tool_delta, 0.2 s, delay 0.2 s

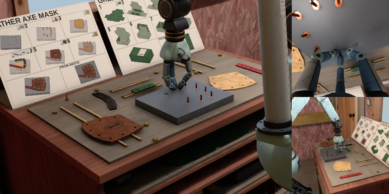R 69 583 1421, 0 100 0, -96 0 27, 9, tips 0 -13 146, 10 6 146, -12 7 146. Base. Camera 630, -2 40 92, 100 4 0

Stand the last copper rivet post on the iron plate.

R500500500500500500509t500496500i505503500m497502500 B500500500
